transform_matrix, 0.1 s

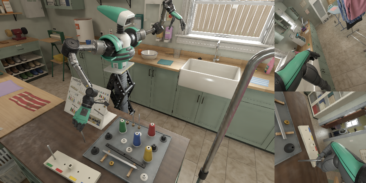R 141 -746 180, -37 -17 -91, 41 -91 0, 0, tips 15 36 124, 16 54 126, 6 44 66, -10 41 58, -21 39 54. L 424 230 600, 0 1 -100, -100 0 0, 96, tips 15 12 123, 21 -106 124, 4 -106 125, -13 -107 122, -28 -104 102. Base. Camera 690 -1168 826, -35 77 -53, 91 42 1
right matrix: 0.835 0.405 -0.372 0.141 0.370 -0.914 -0.165 -0.746 -0.407 0.000 -0.913 0.180; gripper: 0.000; thumb: 0.015 0.036 0.124; index: 0.016 0.054 0.126; middle: 0.006 0.044 0.066; ring: -0.010 0.041 0.058; little: -0.021 0.039 0.054
left matrix: 0.000 -1.000 0.001 0.424 -1.000 0.000 0.006 0.230 -0.006 -0.001 -1.000 0.600; gripper: 0.096; thumb: 0.015 0.012 0.123; index: 0.021 -0.106 0.124; middle: 0.004 -0.106 0.125; ring: -0.013 -0.107 0.122; little: -0.028 -0.104 0.102
base: 0.000 0.000 0.000

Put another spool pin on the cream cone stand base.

right matrix: 0.851 0.365 -0.377 0.132 0.328 -0.931 -0.160 -0.802 -0.409 0.012 -0.912 0.175; thumb: 0.016 0.044 0.122; index: 0.017 0.045 0.123; little: -0.020 0.039 0.054
